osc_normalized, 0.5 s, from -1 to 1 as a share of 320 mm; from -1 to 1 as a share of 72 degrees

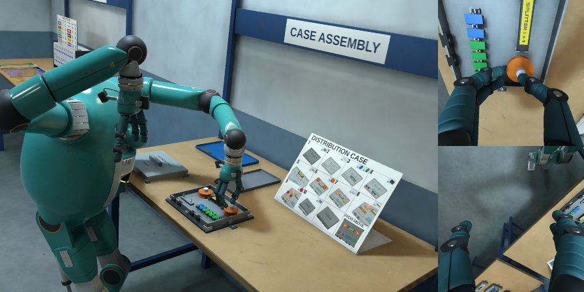R 298 -400 381, 1 0 -100, 0 100 0, 126, tips 0 -75 146, 12 74 147, -12 74 147. L 512 6 66, 0 0 -100, 66 75 0, 21, tips 0 20 146, 12 -19 146, -12 -19 147. Base. Camera 678 -1378 780, -15 93 -34, 98 19 9

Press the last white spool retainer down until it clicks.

[0.000, 0.000, 0.000, 0.000, 0.000, 0.000, -1.00, 0.000, 0.000, 0.000, 0.000, 0.000, 0.000, 0.000, 0.000, 0.000, -0.002, -0.005, -0.044, 0.000, 0.000, 0.000, 0.66, 0.000, 0.004, 0.000, 0.000, 0.000, 0.000, 0.000, 0.000, 0.000, 0.000, 0.000, 0.000]
